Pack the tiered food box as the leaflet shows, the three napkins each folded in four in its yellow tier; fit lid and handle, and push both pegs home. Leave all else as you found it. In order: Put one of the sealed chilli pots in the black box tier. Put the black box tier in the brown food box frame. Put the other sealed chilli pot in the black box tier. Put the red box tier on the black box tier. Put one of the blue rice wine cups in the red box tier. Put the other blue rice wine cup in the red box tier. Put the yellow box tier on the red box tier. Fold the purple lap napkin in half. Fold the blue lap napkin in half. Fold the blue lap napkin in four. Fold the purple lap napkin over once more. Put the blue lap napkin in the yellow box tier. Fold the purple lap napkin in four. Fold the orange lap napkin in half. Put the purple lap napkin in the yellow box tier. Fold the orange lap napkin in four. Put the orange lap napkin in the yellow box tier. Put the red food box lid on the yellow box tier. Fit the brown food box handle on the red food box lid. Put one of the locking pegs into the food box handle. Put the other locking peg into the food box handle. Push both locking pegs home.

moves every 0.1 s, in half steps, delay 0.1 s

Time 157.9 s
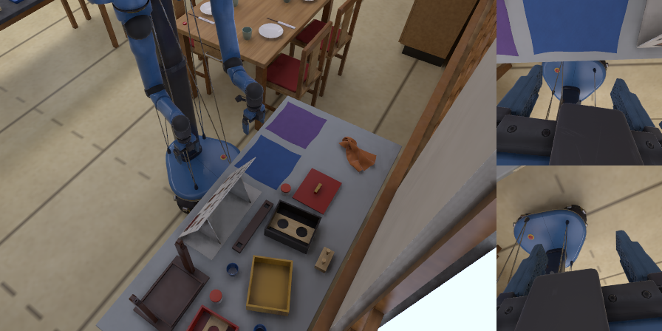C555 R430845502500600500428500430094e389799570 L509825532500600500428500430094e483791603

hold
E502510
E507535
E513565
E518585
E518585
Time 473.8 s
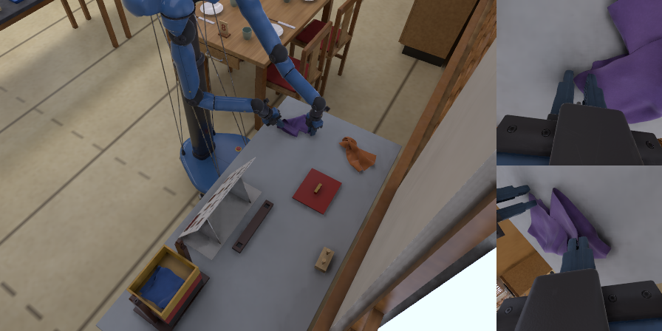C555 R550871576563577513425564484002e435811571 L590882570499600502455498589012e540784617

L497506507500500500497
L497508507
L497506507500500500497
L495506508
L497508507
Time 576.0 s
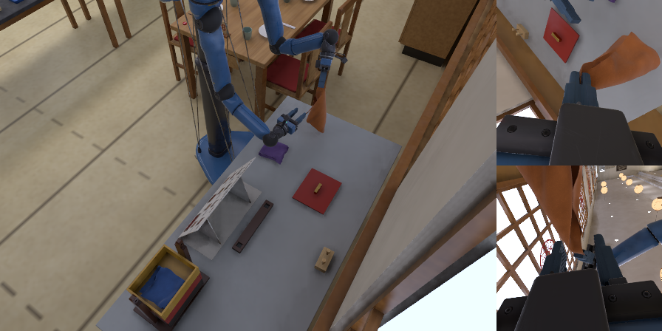C555 R568825557568499574426500568040e474798565 L591801575484576437519565574002e543795651

R493514504 L500510500500524500500
R494512506 L498508501500522500500
R496508505500502500500 L498506501500518500500
R497506502 L500504500502512499500
L500502500500506500500
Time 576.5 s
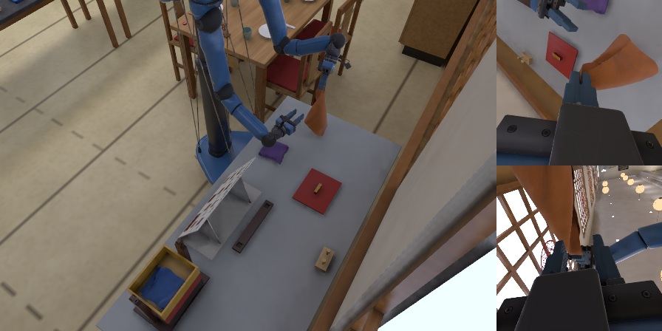C555 R567829558569499573427500569037e473798566 L591804575471576442534565568002e548794648

L498500501500502500500
hold
hold
hold
L500500500
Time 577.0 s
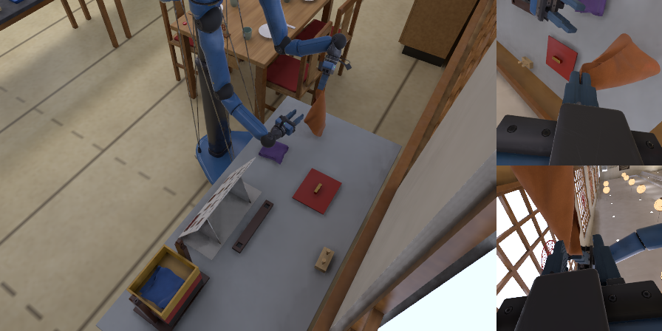C555 R566829558569499573427500569037e472798566 L591804575469576443536565567002e548793648

hold
R500500500
hold
hold
hold
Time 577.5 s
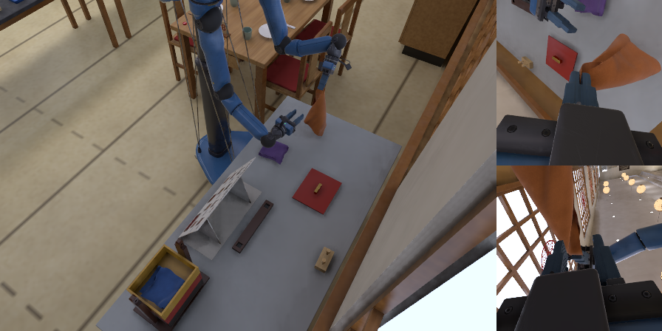C555 R567829558569499573427500569037e472798566 L591804575469576443536565567002e548793648

hold
hold
hold
hold
hold
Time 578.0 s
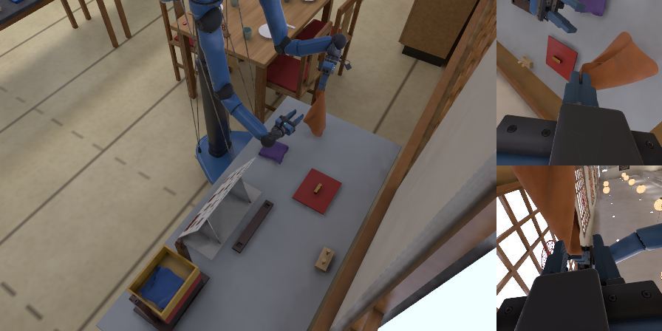C555 R567829558569499573427500569037e472798566 L591804575469576443536565567002e548793648

hold
hold
hold
hold
hold
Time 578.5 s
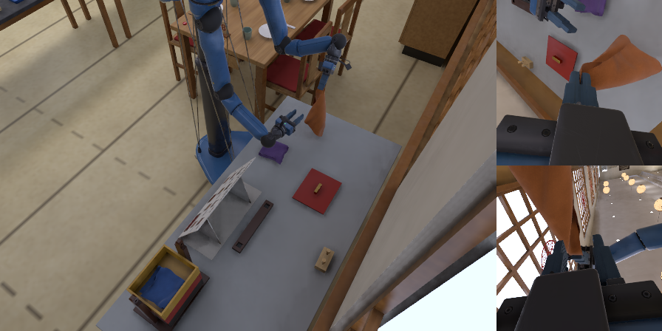C555 R567829558569499573427500569037e472798566 L591804575469576443536565567002e548793648

hold
hold
hold
hold
hold
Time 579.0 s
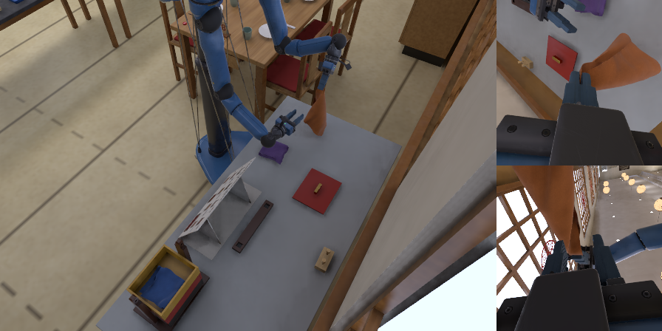C555 R567829558569499573427500569037e472798566 L591804575469576443536565567002e548793648

hold
hold
hold
hold
hold
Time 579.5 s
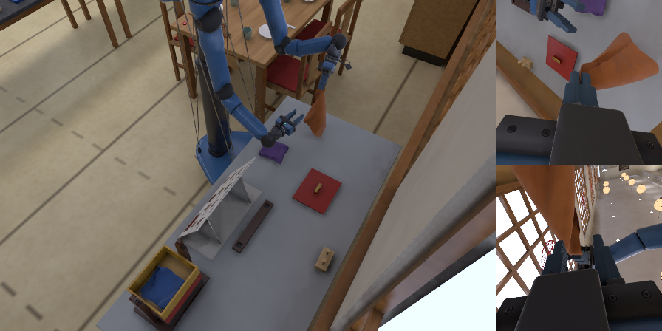C555 R567829558569499573427500569037e472798566 L591804575469576443536565567002e548793648

hold
hold
hold
hold
hold
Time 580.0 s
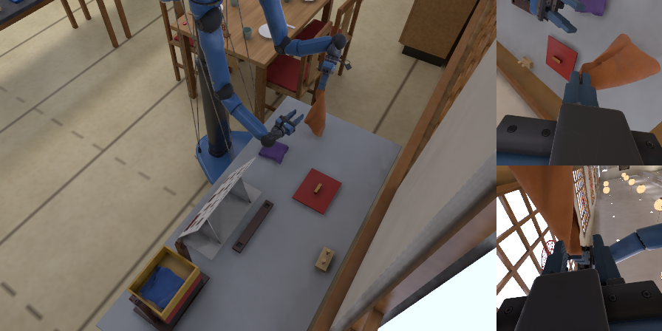C555 R567829558569499573427500569037e472798566 L591804575469576443536565567002e548793648

hold
hold
hold
hold
hold
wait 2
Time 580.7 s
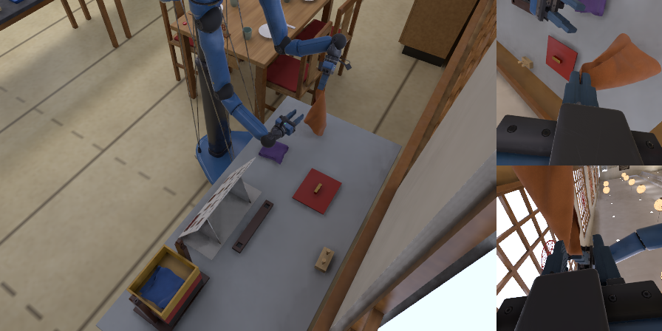C555 R567829558569499573427500569037e472798566 L591804575469576443536565567002e548793648

hold
hold
hold
hold
hold
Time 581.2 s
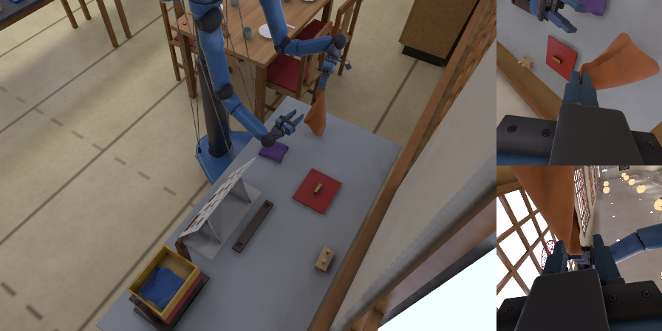C555 R567829558569499573427500569037e472798566 L591804575469576443536565567002e548793648

hold
hold
R502498506500504500500
R503498512498510501497
R505498518498516501500
R507496522500520500500
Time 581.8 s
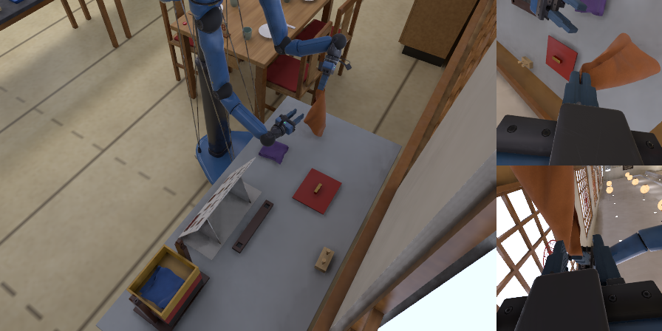C555 R567829559571500570430500571037e470798568 L591804575469576443536565567002e548793648

R508494523502522499500
R507494526500524500500
R507496526500526500500
R507496526500526500497
R506496525500524500500
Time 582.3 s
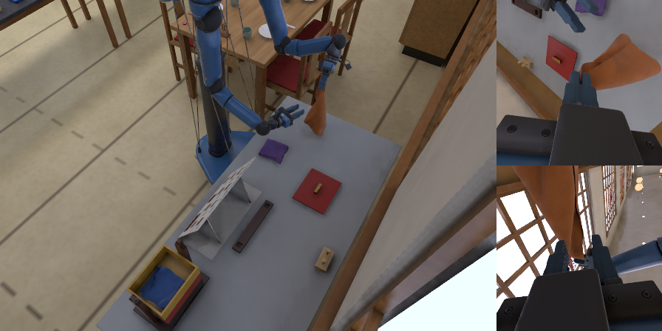C555 R569828566585500553447500585034e459799578 L591804575469576443536565567002e548793648

R504496521500520500500
R502498515500516500500
R502498511500512500500
R502498506
R499500503500502500500
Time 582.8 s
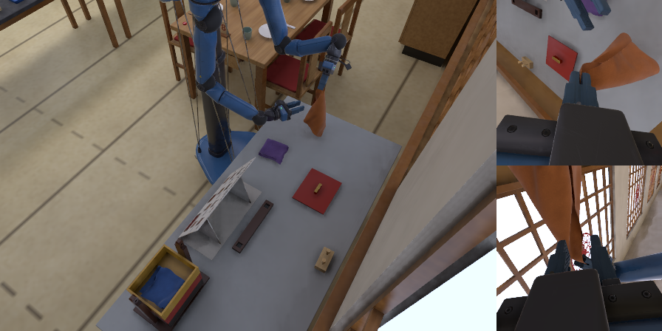C555 R571827571593501537463500593031e449798582 L591804575469576443536565567002e548793648

R500500500
hold
hold
hold
hold
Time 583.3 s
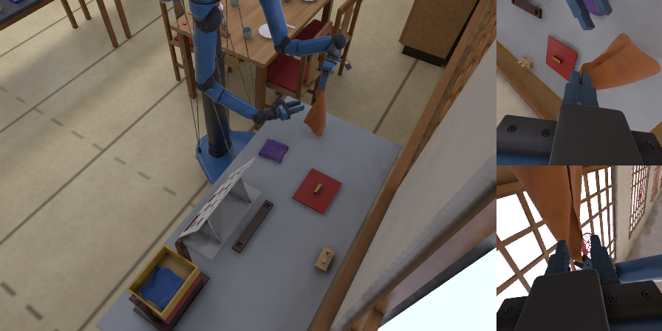C555 R571827572593501537463500593031e449798582 L591804575469576443536565567002e548793648

hold
hold
R504498502
R508498505502500499497
R510498508
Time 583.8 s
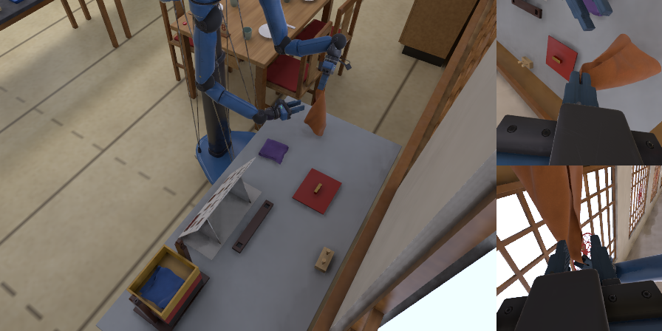C555 R572827572593500537463500593031e449798582 L591804575469576443536565567002e548793648

R514496510
R516496511
R516496511
R516496511
R517496513
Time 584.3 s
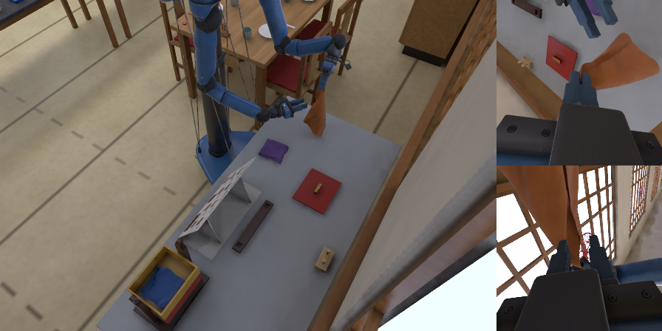C555 R576826575593500537463500593028e451799580 L591804575469576443536565567002e548793648

R517496513
R516496511500500500497
R516496511
R518496510
R518498510
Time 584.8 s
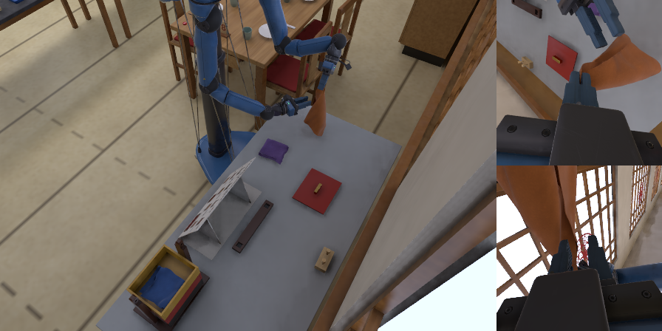C555 R581825578593500537463500593025e454799578 L591804575469576443536565567002e548793648

R517500508
R516498506
R516498506
R516500506
R514500508
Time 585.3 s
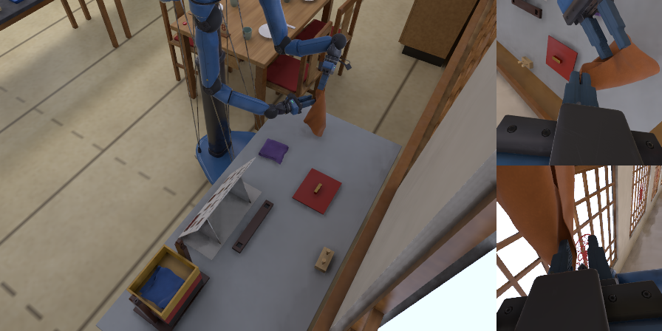C555 R586825580593500537463500593025e457799577 L591804575469576443536565567002e548793648

R514500508
R516502506
R512506504
R507512503
R503518501
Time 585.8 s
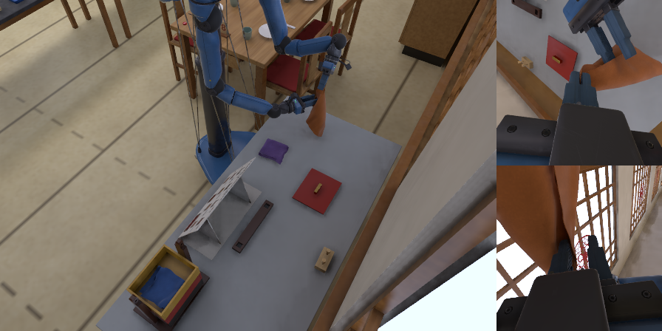C555 R590827581593500537463500593025e462799576 L591804575469576443536565567002e548793648

R499520498
R496522498
R497522499
R497520499
R497522499
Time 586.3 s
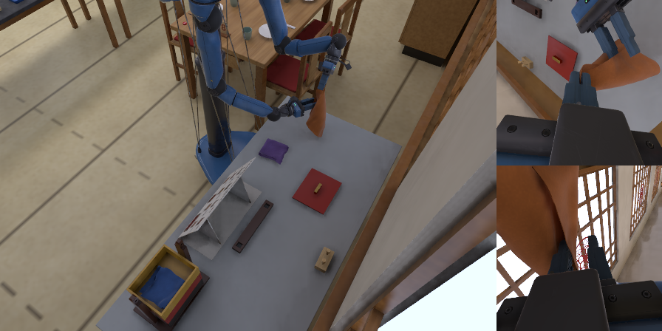C555 R589832581593500537463500593025e464799575 L591804575469576443536565567002e548793648

R497522499
R497520499
R497520499
R497522499
R497522499
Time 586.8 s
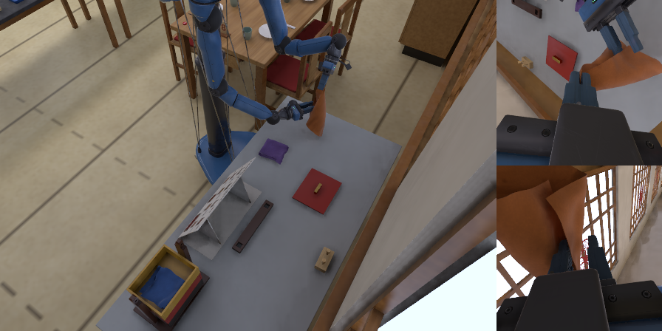C555 R589839581593500537463500593025e466799575 L591804575469576443536565567002e548793648

R497520499
R496520498
R494522499
R496520500
R496520500
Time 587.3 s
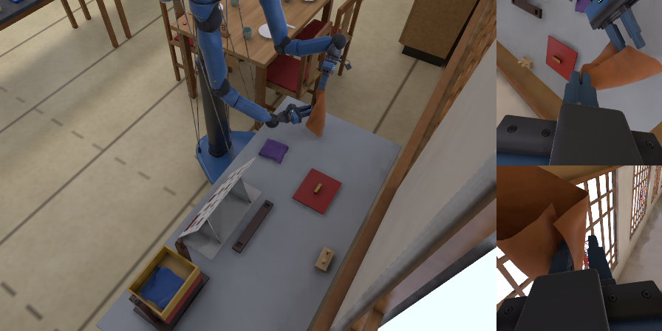C555 R588844580593500537463500593025e468799574 L591804575469576443536565567002e548793648

R497520499
R497518499
R498514501
R498510501
R498504501
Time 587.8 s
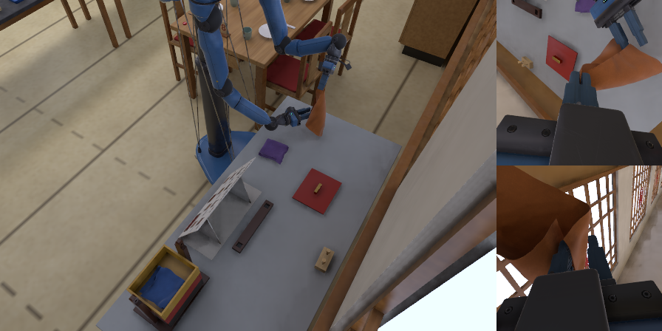C555 R587849580593500537463500593025e471799574 L591804575469576443536565567002e548793648

hold
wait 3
R503502501
R506504501499500498497
R507502500
R507502500500500500488
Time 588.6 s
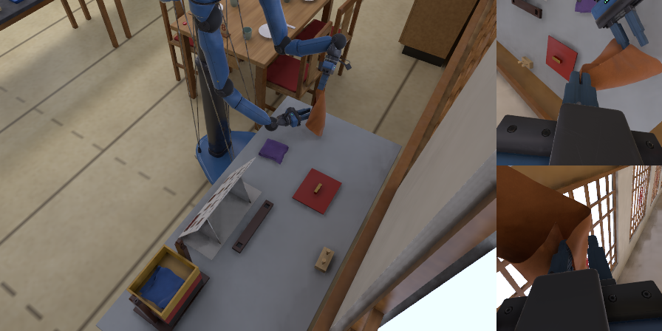C555 R587850581593500537463500593025e473799573 L591804575469576443536565567002e548793648

hold
R502500499
R502500499500500500495
R502500499
hold
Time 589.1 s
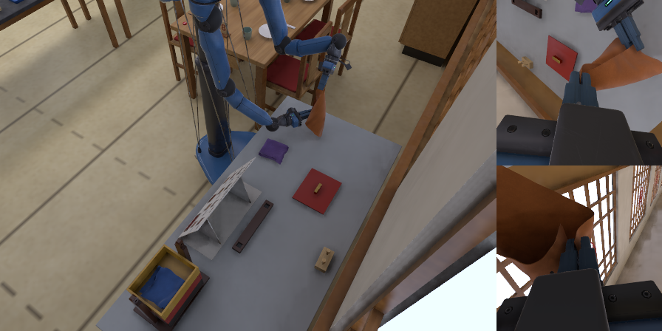C555 R589850580593500537463500593007e475798573 L591804575469576443536565567002e548793648

hold
hold
hold
hold
hold
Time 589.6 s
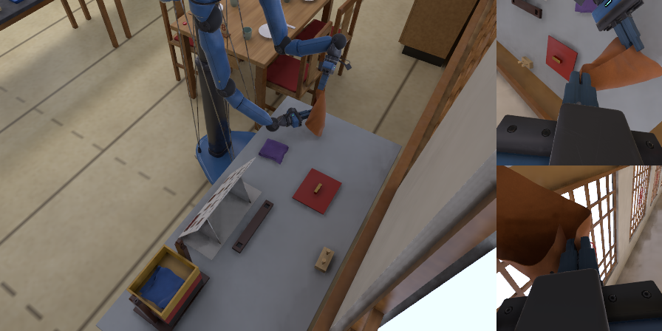C555 R589850580593500537463500593007e475798573 L591804575469576443536565567002e548793648

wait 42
R500500500500500500495
hold
R501498497
hold
R500500500
hold
hold
hold
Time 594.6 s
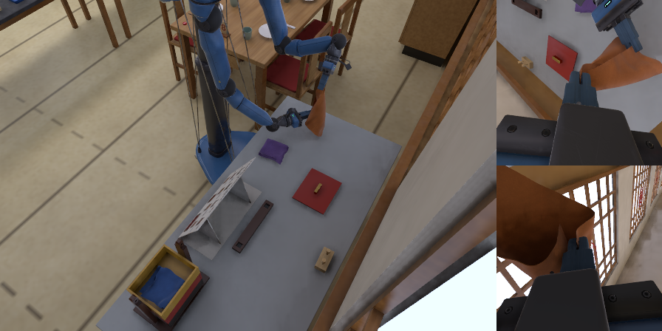C555 R589850580593500537463500593002e475798573 L591804575469576443536565567002e548793648

hold
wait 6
R496496498497498502500 L500500500501496502500
R494494494494496506500 L500500500502490503500
R491492489494494509500 L497500499503486505500
R487492487492494510500 L497500499504482507500
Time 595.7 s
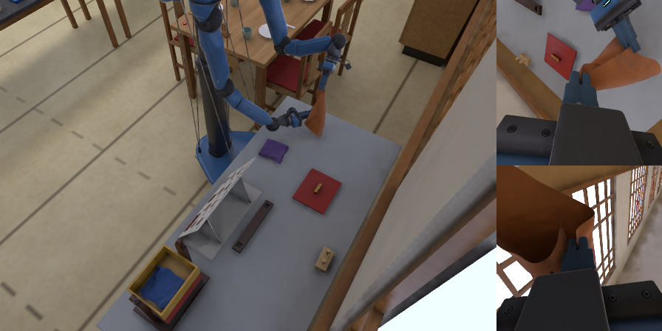C555 R588849579592505539461502592002e472799573 L591804575471577442530564570002e547794648

R485490484491494513500 L500500500507478507500
R484488482490492514500 L501500502507476507500
R486488483490492514500 L500500500505476508500
R485490484490492514500 L500502500505476508500
R484488482490492514500 L501502502505476508500
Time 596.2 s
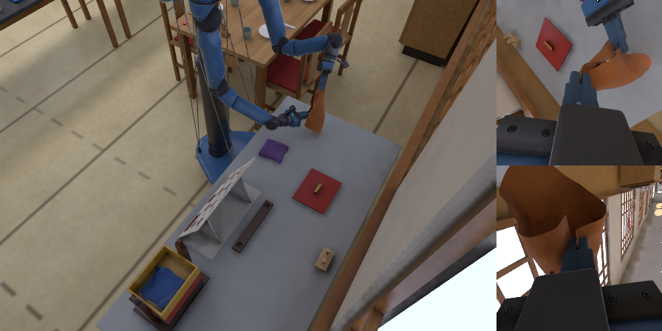C555 R583846574587520544454505589002e465799574 L591805575478578441508561579002e545795650

R484488482488492515500 L498500501506476510500
R484488482488492515500 L498500501508476509500
R484488482490492514500 L500500500505476508500
R484488482490490514500 L500500500505474508500
R485488481489490512500 L499502503505474508500
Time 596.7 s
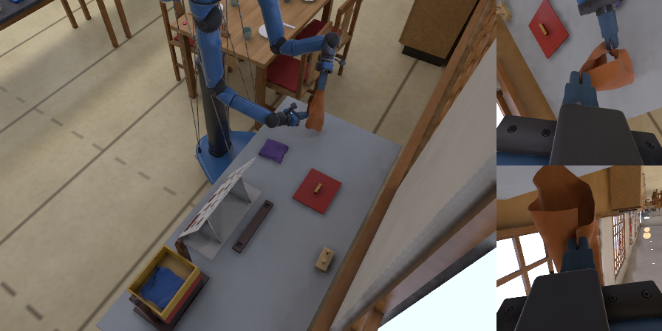C555 R578843569580537548446507584002e463799575 L591805575485580442484556581002e542795651

R485486481487492513500 L499502503504476510500
R485484481487494513500 L498500501502476511500
R484484479487494513500 L498500501502476511500
R484484479486494511500 L498500501502476511500
R486482478486494511500 L498500501502476511500
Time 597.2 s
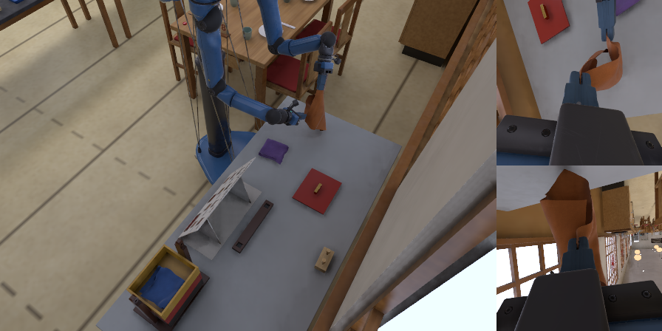C555 R574839563571552547440510580002e463799575 L591805575491581441460551576002e540796652

R487480480486494511500 L498502501501476509500
R489478479485494510500 L499502503501476509500
R489478479485494507500 L499500503500476512500
R490478480485496507500 L498500501500474512500
R490478480484496508500 L498502501502474511500
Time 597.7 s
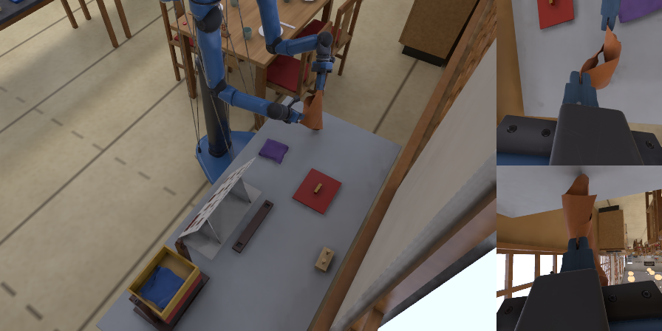C555 R571834558565563543436515575002e464799574 L590806576496581441440546566002e537797653

R490478480484496508500 L499500503501476509500
R492478479484498505500 L498500501499476510500
R492478479484498505500 L498502501500476512500
R492476479485496507500 L498502501499476513500
R492476479485496507500 L499500503499476513500
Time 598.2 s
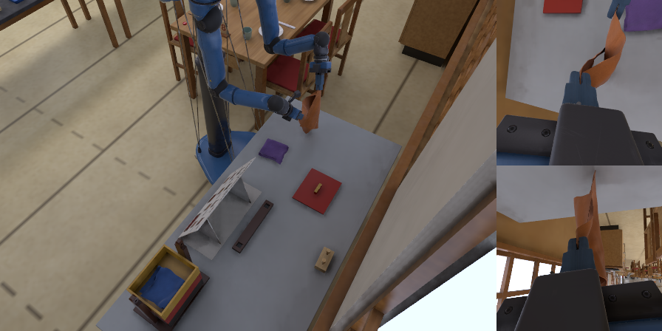C555 R568827551559574533432522570002e467799573 L590806576502581441420537547002e535798655

R493476481484498505500 L499500503499478513500
R494474483483500506500 L498500501499478513500
R494472483483500506500 L498500501499476513500
R494472483484500505500 L498500501499476513500
R496472483484500505500 L498502501499478513500
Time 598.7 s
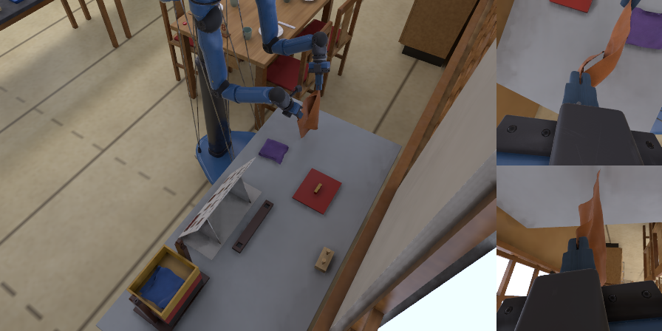C555 R566821547554581523431528566002e469799572 L590806576505581441409528530002e533798656

R498472485482502505500 L498502501499478513500
R499470487482502505500 L498502501499476513500
R497470488484502505500 L498500501499476513500
R497470488484502505500 L498500501496478512500
R498472489486502504500 L499500503498480511500
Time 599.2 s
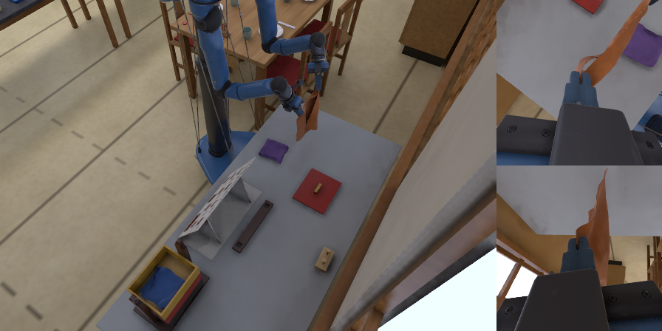C555 R565813543550586509430534563002e472798570 L589807577508581442402516508002e532798657

R498474489486502504500 L499500503499480510500
R499480491488502503500 L498500501498484508500
R500486493491500501500 L498500501497490507500
R501492497 L498500501500494504500
R500498500498500501500 L500500500501498502500
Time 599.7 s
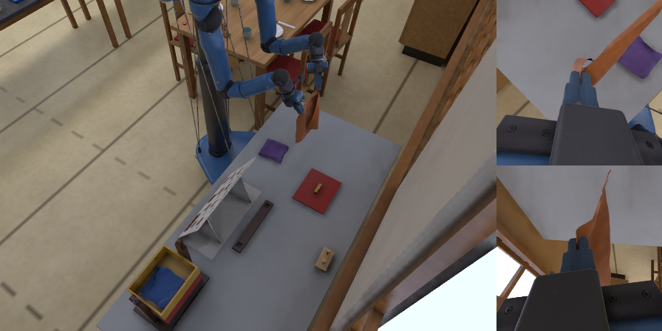C555 R565807540548588499430539560002e476798569 L589807577510581442401508493002e531798658

hold
hold
hold
hold
hold
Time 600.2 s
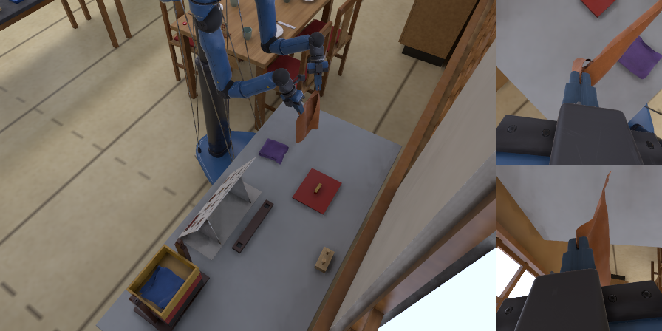C555 R565807540547588498430539560002e476798569 L589807577510581442401508493002e531798657

hold
hold
hold
L498500501500500500505
R500498500 L499498503
L501498502500500500509
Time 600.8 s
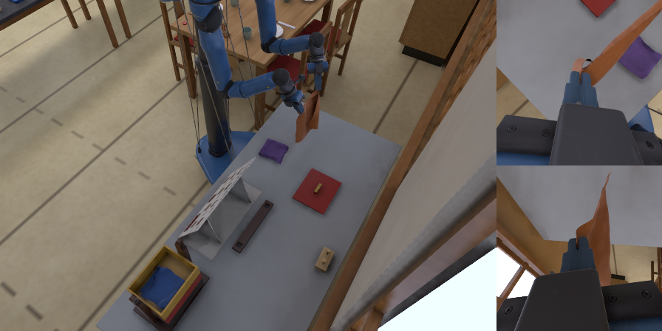C555 R565807540547588498430539560002e476798569 L589807577510581442401508493002e531798658

L501498502
L500496504500500500513
R500498500 L499494506
L497492507500500500506
L497488507
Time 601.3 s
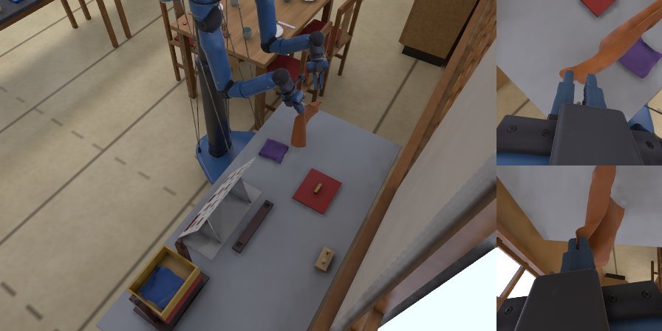C555 R565807540547588498430539560002e476798569 L589806578510581442401508493023e531798658

R498498501 L498488508500500500505
L498488508
R500498500 L498490511500500500504
R500496500 L501488516
R500496500 L502488522
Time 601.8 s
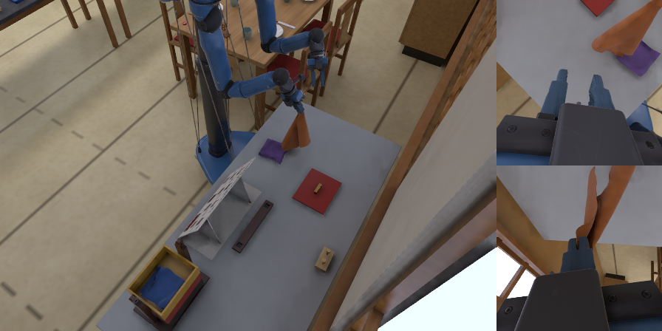C555 R565806540547588498430539560002e476798569 L589803580510581442401508493032e531798658

R503490501494500499500 L504490528
R504484502490500499500 L503492531500500500504
R505480504490500499500 L507498529496502500500
R505480504490500499500 L505508523489504502500
R506482501490502499500 L505522511482508505500
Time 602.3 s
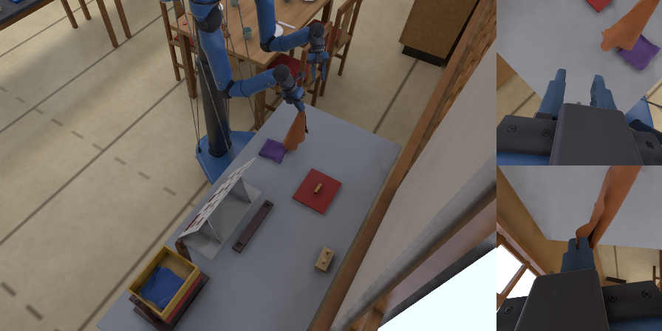C555 R566803541548588494430542558002e477798569 L590801588510580440400507494036e529799660

R506482501490502499500 L503534498474512504500
R504482502488500500500 L502538492472512504500
R504482502488500500500 L502536492473512506500
R507480503489500498500 L502536492473512506500
R507480503489500498500 L503536493472510504500
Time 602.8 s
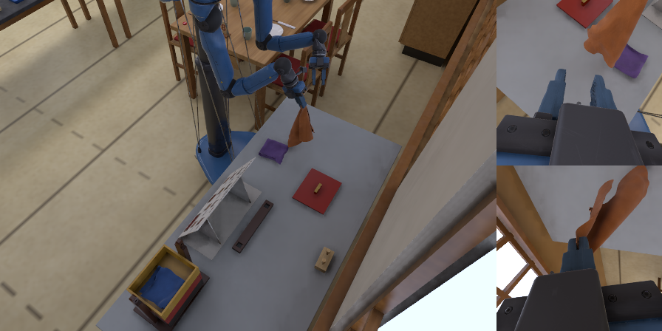C555 R567798541548587484430548553002e480797570 L591810588499564424400502503036e524799665

R504482502490500499500 L501536494473510506500
R504482502490500499500 L501536494473512506500
R507482503490500499500 L501536494473512506500
R507482503488502500500 L503536493473510506500
R504482502488502500500 L504534495472510504500
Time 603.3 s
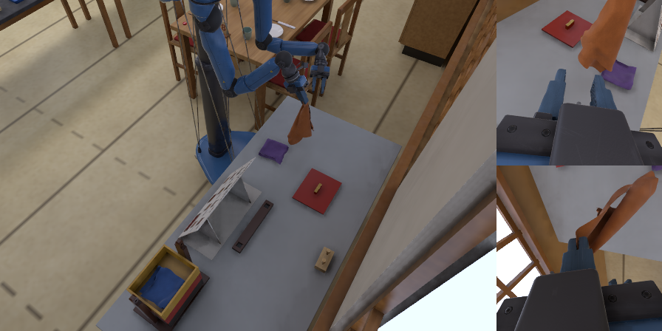C555 R569793542549584476431554548002e482797571 L591820586487542410401498514036e524799665

R504480502490500499500 L502536496472512504500
R506480501490500499500 L501536497474512504500
R506480501490500499500 L501534497474512504500
R504482502490500499500 L502532496474510504500
R504484502490500499500 L503528498477510505500
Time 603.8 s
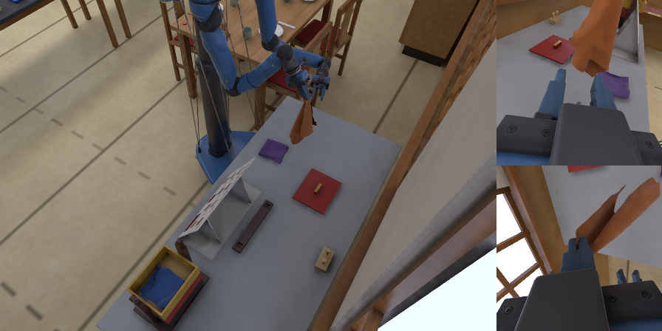C555 R570788542548581467431558543002e485796572 L592830585475515404403499525036e533798662

R504488502492502498500 L502524499483508504500
R504490502494500499500 L500518500488506503500
R501494502497500499500
hold
L499500498500500500500
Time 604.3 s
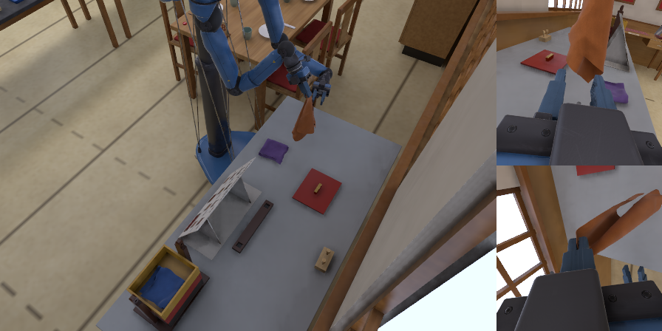C555 R571785543549579462432561540002e487796573 L593836584468500405405500532036e544796659

hold
L500500500
hold
hold
hold
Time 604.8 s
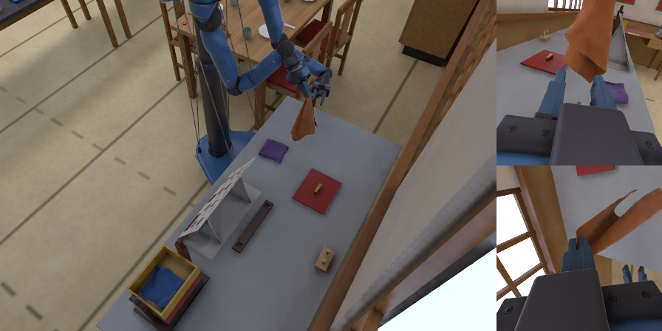C555 R571785543549579462432561540002e487796573 L593836584468500405405500532036e545796659

hold
hold
hold
hold
hold
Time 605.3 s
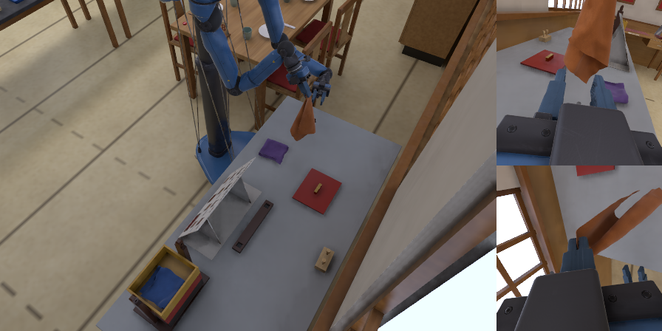C555 R571785543549579462432561540002e487796573 L593836584468500405405500532036e545796659

hold
hold
hold
hold
hold
